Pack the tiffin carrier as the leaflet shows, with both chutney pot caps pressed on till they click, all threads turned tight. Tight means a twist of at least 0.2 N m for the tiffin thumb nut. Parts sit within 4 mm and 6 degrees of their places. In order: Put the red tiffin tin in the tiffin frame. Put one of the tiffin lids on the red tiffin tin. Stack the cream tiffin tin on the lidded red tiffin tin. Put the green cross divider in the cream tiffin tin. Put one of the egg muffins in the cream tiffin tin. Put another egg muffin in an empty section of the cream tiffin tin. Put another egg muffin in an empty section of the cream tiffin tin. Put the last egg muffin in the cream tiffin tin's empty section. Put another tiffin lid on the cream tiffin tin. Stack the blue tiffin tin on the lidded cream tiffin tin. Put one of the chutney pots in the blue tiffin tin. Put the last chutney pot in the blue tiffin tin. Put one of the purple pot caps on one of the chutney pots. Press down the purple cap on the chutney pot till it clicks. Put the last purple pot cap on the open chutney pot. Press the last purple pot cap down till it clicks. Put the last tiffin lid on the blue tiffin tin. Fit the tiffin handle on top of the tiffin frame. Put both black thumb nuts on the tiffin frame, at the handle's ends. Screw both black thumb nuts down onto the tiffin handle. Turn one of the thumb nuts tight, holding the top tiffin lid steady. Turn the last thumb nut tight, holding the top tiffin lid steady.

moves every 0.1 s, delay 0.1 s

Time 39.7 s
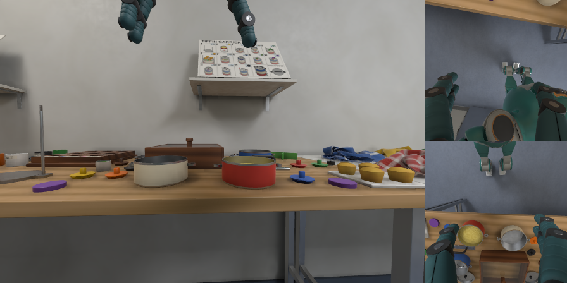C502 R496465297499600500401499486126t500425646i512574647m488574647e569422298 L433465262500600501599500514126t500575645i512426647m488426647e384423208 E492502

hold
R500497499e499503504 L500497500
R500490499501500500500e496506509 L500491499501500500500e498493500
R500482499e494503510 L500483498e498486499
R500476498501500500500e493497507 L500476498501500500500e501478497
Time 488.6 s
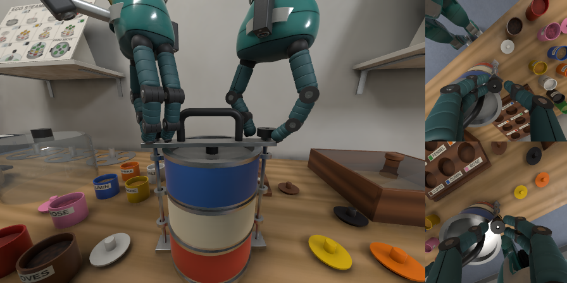C514 R520507300500600500581500441024t500479645i512520647m488520646e588462273 L482508298500600500435500576025t500522646i512480646m488480647e409456288 E509514

R501500500500520500500t500505500i500495500m500496500 L501500500500520500500t500494500i500504501m500506500
R501500500500542499500t500502500i500499500m500495500 L501500500500543500500t500500501i500504500m500502500
R501501500500552499500t500500499m500495500e501493499 L501500500500553500500t500501500i500502500m500499500e502504502
R501501500500554500500t500504499i500496499m500499500 L501501500499555500500t500495498i500503499m500504499
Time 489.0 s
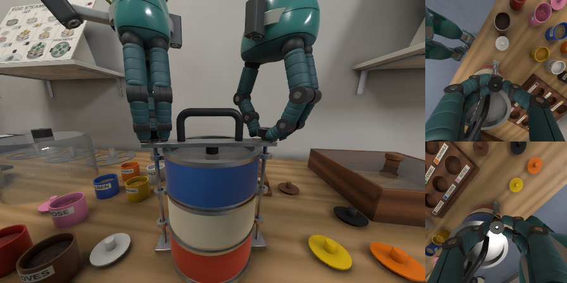C514 R521507300500600500552500414018t500482646i512517647m488516647e589462273 L483507298500600500471500596018t500519646i512484647m488484647e409457289 E509514

R501500500500555500500t500509497i500493498m500497498 L501501500499555500500t500490496i500505498m500507498
R501500501500555500500t500513496i500491497m500494497e501493498 L501501500499555500500t500487495i500508497m500509497
R501500500500554499500m500493497 L501500499500555500500
R501500499500551499500i500491497m500492497 L501500499500551500500i500508497
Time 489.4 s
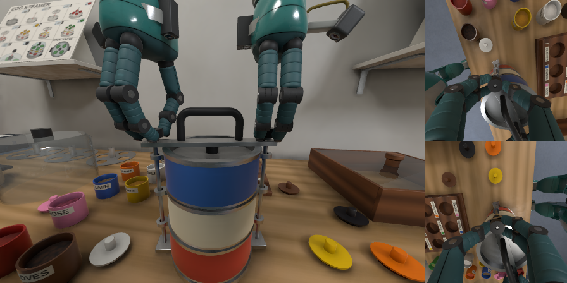C514 R521507301499600500472499404015t500483645i512516647m488516646e590459272 L483508298500600500551500586016t500517645i512484647m488485647e410460290 E509514

R501500499500532500500 L501500499499532500500
R501500499500511500500t500509496i500492497m500494498 L501500500500512500500t500490497i500507498m500507498
Rt500508497i500493498m500495498 Lt500492497i500506498m500506498
R500500500t500509497m500494498 L500500500500500500500
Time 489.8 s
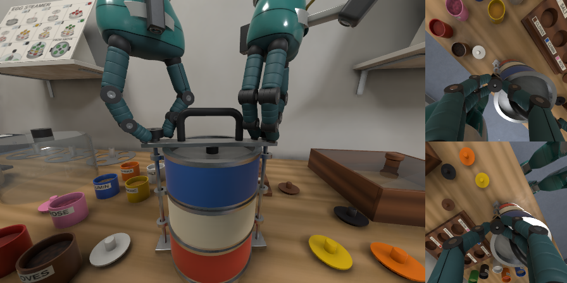C514 R521507300500600499438499422016t500483645i512516647m488516646e590458272 L483508298500600500580500560016t500517645i512484647m488484647e410462290 E509514

Rt500510496i500492497
R500500500500500500500t500508497i500494498m500495498 Lt500494498i500505498m500505498
R500500500500502500500t500503499i500498499m500498499 L500500500500502500500t500498499i500502499m500502499
R500500500500500500500t500499500i500501500m500501500 L500500500500500500500t500501500i500499500m500499500
R499500500500480500500t500498500i500502500m500502500 L499500500500479500500t500502500i500498500m500498500
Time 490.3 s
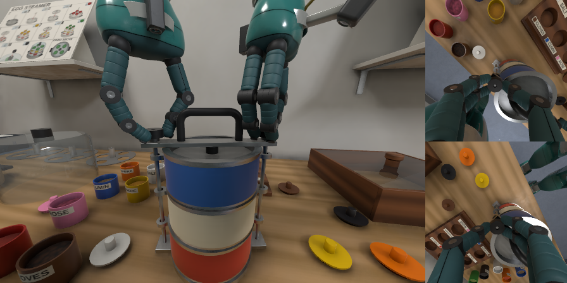C514 R521507301500600499437499422016t500483645i512516647m488516646e590458272 L483508298500600500581500559017t500517645i512483647m488484647e410462290 E509514

R499500500500458501500t500497500i500503500m500503500e499503501 L499500500501457500500t500503500i500497500m500497500
R499500500500447501500t500497500m500503500 L499500500501447500500i500497500m500497500
R499500500500446500500i500502500 L499499500501445500500t500502500
R499500500500446500500 L499500501501445500500e498490497
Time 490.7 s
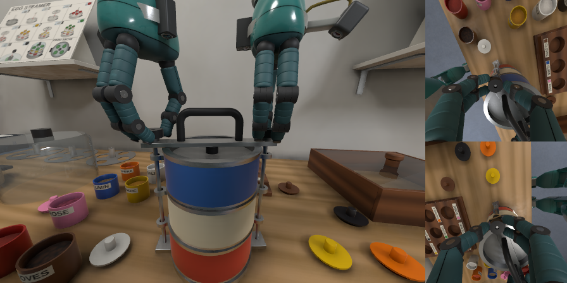C514 R521507301499600500484499401023t500480646i512519647m488519646e589459272 L483508298500600500540500592023t500521646i512481647m488481647e410460290 E509514

R498500500500445501500 L499500501501445500500m500499500
R499500499500445501500e500503501 L499499500501445500500
R500501499500450500500 L499500499500449500500
R500499500500469500500 L500500499500468500500
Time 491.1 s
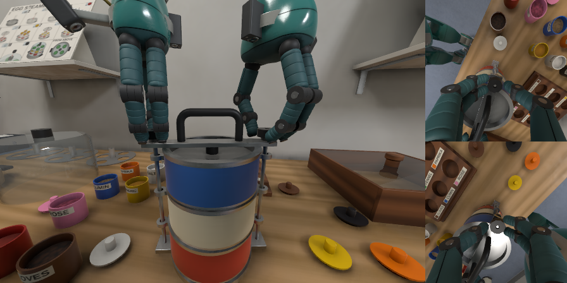C514 R520507300499600499562500421025t500478646i512520647m488520646e589462273 L483508298500600501459499591025t500522646i512480647m488480647e409456289 E509514

R500499500500489500500
R500500500500498500500 L500500500500498500500
hold
hold
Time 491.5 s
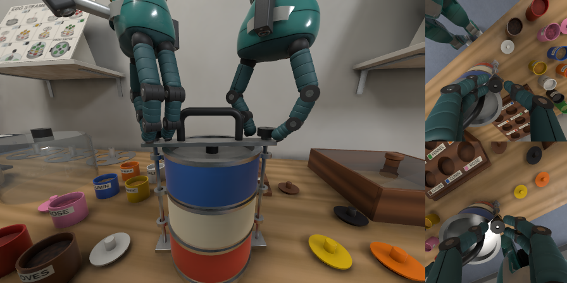C514 R521507300500600500581500441025t500478646i512520647m488520646e589462273 L483507298500600500435500576025t500522646i512480647m488480647e409455288 E509514

R500500500500499500500t500505500i500495500m500496500 L500501501500499500500t500495500i500505500m500505500
R501500500500501500500t500506500i500494500 L500501501500501500500m500506500
R501500500500520500500t500506500i500494500m500496501 L501501500500521500500t500495500i500506500m500506500
R501500500501542499500t500501499i500500499m500495500 L501500500500543499500t500499500i500503500m500501500
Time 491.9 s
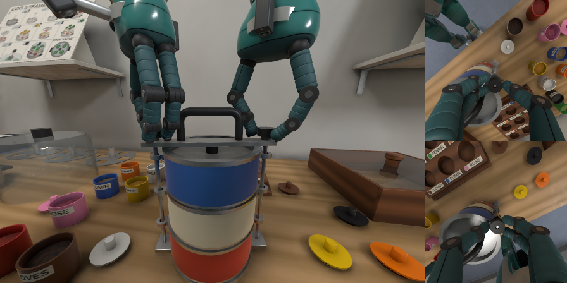C514 R521507300500600500581500441019t500482646i512518647m488518646e589462273 L483508298500600500435500576019t500518646i512482647m488482647e409455289 E509514

R501501500501553499500m500495500e501493498 L501500500499553500500t500495498i500503498m500503498
R501501501500555500500t500505498i500496498m500498499 L501501500499555500500t500491496i500506497m500506497
R502500501500554500500t500509497i500492498m500496498 L501500500499555500500t500488495i500508497m500509497
R502500500500554500500t500513496i500489497m500493497 L501500500499555500500
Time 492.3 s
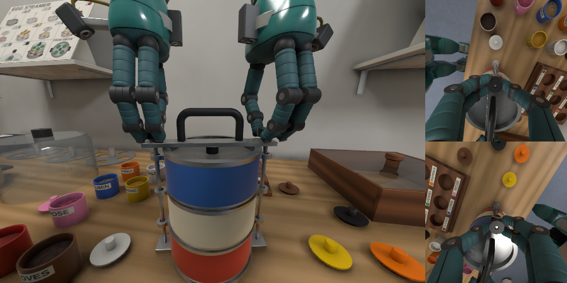C514 R521507300500600500522500403018t500482646i512517646m488515647e589461272 L483508298500600500502500600017t500517646i512484646m488484647e409459289 E509514

R502500500501555500500t500513496m500491497e502491498 L501500499500555500500e501504501
R502500499500551500500 L501500499500551500500
R501500499500532500500i500490497 L501500499500532500500
L501500500500512500500t500491497i500506498m500507498
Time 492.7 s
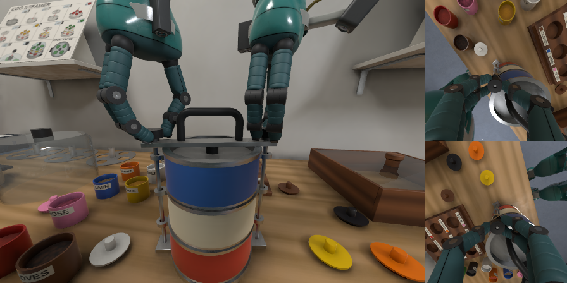C514 R521507301500600500446500416015t500484646i512516647m488516647e590458272 L483508298500600500573500568016t500517645i512484646m488484647e410461290 E509514

Lt500493498i500505498m500506498
Rt500508497i500492498m500494498
Rt500510496m500493497
Rt500511496i500491497m500492497
Rt500512496i500490497m500491497
L501500499
hold
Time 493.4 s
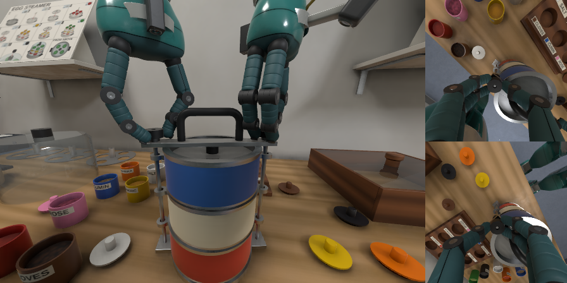C514 R521507301500600500438500422015t500484646i512516647m488516647e590458272 L483508298500600501580500560016t500517645i512484646m488484647e410461290 E509514

Rt500512495
Lt500492497i500507498
Lt500491496m500508497
R500500499500501500500t500506498i500495499m500496499 L501500500500501500500t500495499i500504499m500504499
R499500499500503500500t500500501i500499500m500499500 L500500500500503500500t500501500i500500499m500500501
R499500500500491500500t500499500i500501500m500501500 L500500500500493500500t500502500i500499500m500499500
R499500500500468500500t500498500i500503500m500503500 L500500500500474500500t500503500i500497500m500498500
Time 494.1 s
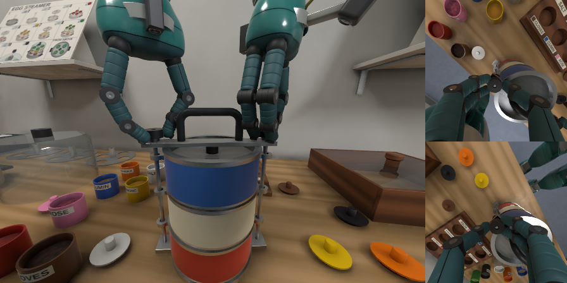C514 R521507300500600500438500422017t500482647i512516647m488516647e590457272 L483508298500600501581500559018t500518646i512483646m488483647e410461290 E509514

R499500500500451500500t500497499i500504500m500504500 L500500500500461500500t500503500i500497500m500497499
R498500500500446500500t500497500i500504500m500504500e498504501 L500499500500456500500
R498500500499446500500t500497500 L499499500501456500500
R499500500500446500500t500499500 L498500501501456500500
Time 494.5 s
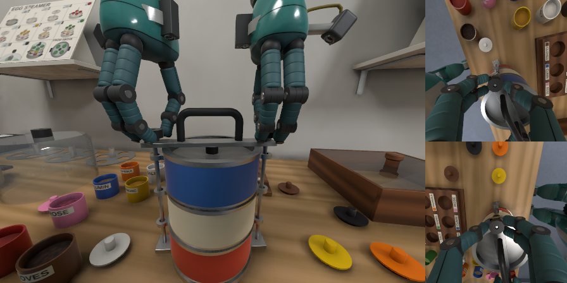C514 R521507300500600500504500400025t500479646i512521647m488520647e589460272 L483508298500600500535500594024t500521646i512480646m488480647e410460290 E509514

R499501500500445500500t500500499i500500499 L499501501500456500500
R500500500500445500500e500504501 L500500500500456500500
R500499500499458500500 L499500500501456500500
R500499499500480500500 L499500499501456500500
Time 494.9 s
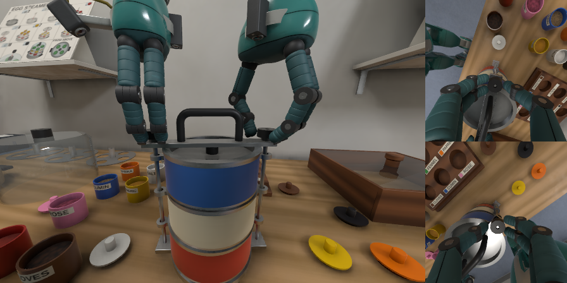C514 R521507300500600500575500433025t500478645i512521647m488521647e588462273 L483508298500600500469500595024t500521646i512480646m488479646e409458289 E509514

R499500499 L499500499500466500500e499492498
L500500500500484500500
L500500501500496500500
Ri500499500 L500500500
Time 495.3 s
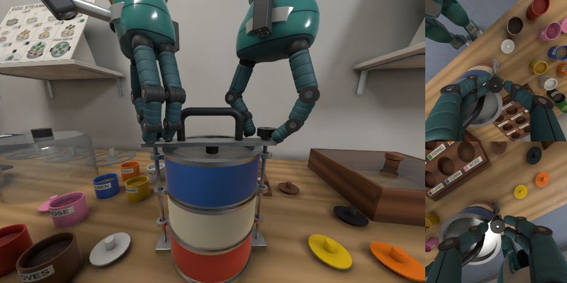C514 R520507300500600500581500441025t500478645i512521646m488521647e588463273 L483508298500600500435500576024t500521646i512480646m488479646e409455288 E509514

hold
R501500500499499500500t500505500i500495500m500494500 L500499500500499500500t500495500i500505500m500505500
R502500501499497501500 L500499500500497500500
R502500501500509501500t500505500i500495500m500494500 L500500500500509500500t500495500i500505500m500505500
R501500501500532500500t500499500i500501500 L501500500500533500500t500500499i500501500m500505500
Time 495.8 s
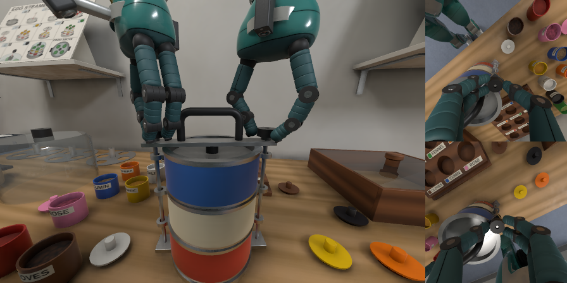C514 R521507300500600499582500443019t500482645i512518647m488517647e589463273 L483507298500600500433500575019t500518646i512483647m488482647e409455288 E509514

R501500501500548499500t500504498i500498499m500496498e500493498 L501500501499550500500t500496498i500502499m500502499
R501500501500554499500t500508497i500494498m500494497 L501500501499554500500t500491497i500505498m500504498
R501500501501555500500t500512495i500492497m500492496 L501500500500555500500t500488496i500508497m500507497
R501500500500555500500t500511496m500491497e502493499 L501501500500555500500i500509497m500508497
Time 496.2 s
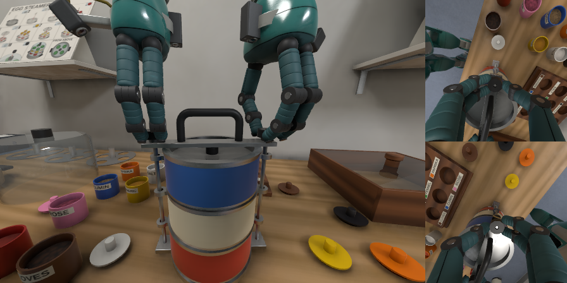C514 R521507301500600499533500406017t500482645i512517647m488516647e589461272 L483508298500600500491500600017t500517645i512483647m488483647e409458289 E509514

R501500500500554499500 L501500499499555500500
R501500500500554499500 L501500499499555500500
R501499500500542500500 L501500499499543500500
R501500500500521500500i500493498 L501500499500521500500
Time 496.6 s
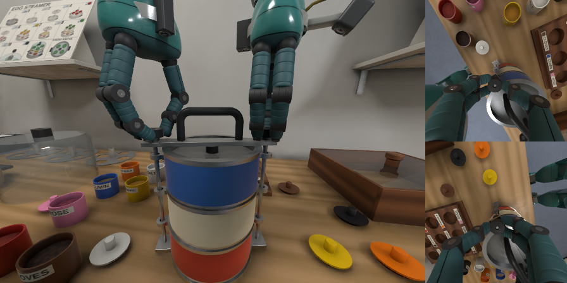C514 R521507301500600499454500411016t500483645i512517646m488516647e590458272 L483507298500600500567500574016t500516645i512484646m488484646e410461290 E509514

L500500500
Rt500508497i500494498m500492497 L500500500
hold
R500500500500501500500t500504499i500497499m500496499 L500500500500501500500t500495498i500504499m500504499
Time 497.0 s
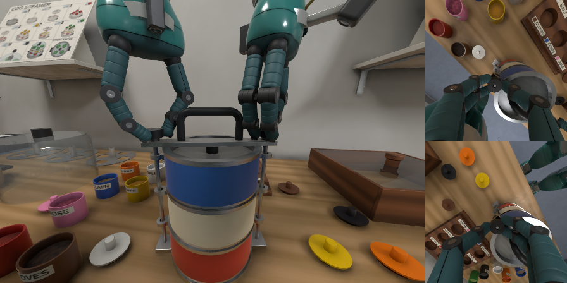C514 R521507301500600499438499421016t500483645i512517646m488516647e590458272 L483507298500600500580500560016t500516645i512484646m488484646e410462290 E509514

R500499500500503500500t500501500i500499500m500500501 L499500499500503500500t500501500i500501500m500501500
R499499500500491500500t500499500i500501500m500502500 L499500499500491500500t500502500i500499500m500498500
R499500500500467500500t500498500i500503500m500503500e499501500 L499500500500467500500t500502500i500497500m500497500
R499500500500451501500t500498499m500502499 L499500501500451500500t500502500i500496500m500497500
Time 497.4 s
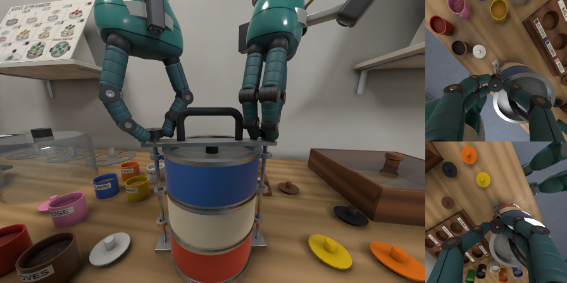C514 R521507301500600499447499415019t500482645i512518647m488517647e589458272 L483507298500600500573500569019t500519646i512483647m488483647e410462290 E509514

R499500500500446501500 L499500500501446500500
R499501500500446500500 L499500500501445500500i500499500e498490497
R498500500500446500500 L499499500501445500500
R499500499500446500500t500499501m500502500e499503501 L499499500501445500500
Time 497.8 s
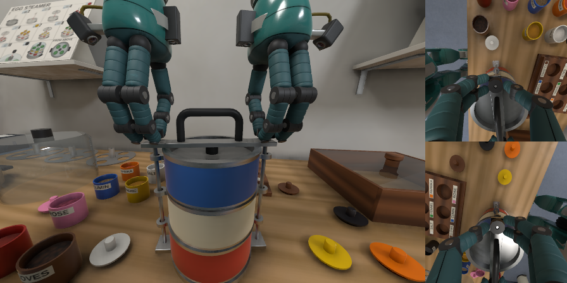C514 R521507301500600500525500403022t500480644i512520646m488519646e589461272 L483508298500600500500500600023t500521646i512480647m488480647e409459289 E509514

R500501499500445500500 L499500500500445500500t500501500
R500499500500458501500 L499500500500457500500
R499499500500480500500 L500500500500479500500m500499500
R499500500500495500500
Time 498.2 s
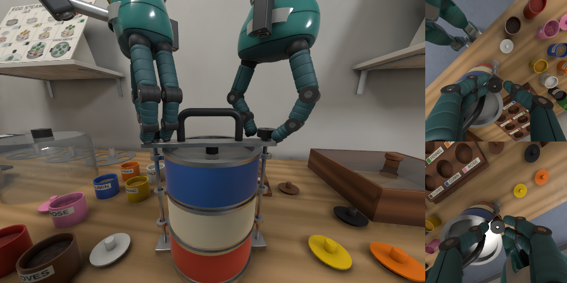C514 R521507301499600500580500440024t500479645i512520646m488521647e589463273 L482508298500600500436500577024t500521646i512480647m488480647e408456288 E509514

Rt500499500
hold
R501500500500499500500t500505500i500495500m500495500 L500500500500499500500t500495500i500505500m500505500
R501500499500497500500t500505500 L501500500500497500500
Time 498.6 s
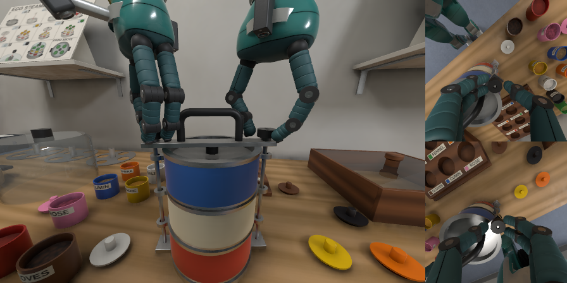C514 R520507301500600500581500441025t500479645i512520647m488521647e589463273 L482508298500600500435500576024t500521646i512480647m488480647e409456288 E509514

R500500499500497499500t500505500i500495500m500495500 L501500500500497500500t500495500i500505500m500505500
Rt500501500i500500499m500495500 Lt500499500i500505500m500500499
R500500500500500500500t500502499i500498499m500499499 Lt500493497i500504498m500505498
Rt500512496i500490497m500492497 Lt500483492i500512495m500513495
